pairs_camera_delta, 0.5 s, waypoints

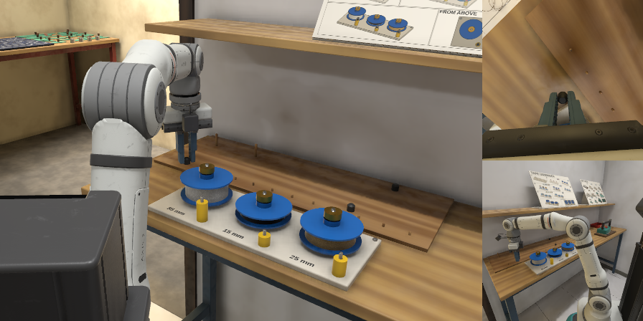R -126 -8 1029, -3 92 40, 92 -14 37, 15. Base. Camera 438, 3 -92 -38

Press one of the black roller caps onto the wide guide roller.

position x=+19 y=+22 z=-155 rotation rx=-1.7 ry=+27.6 rz=+12.0 grip=-15 | base forward=+0 left=+0 turn_left=+0.0
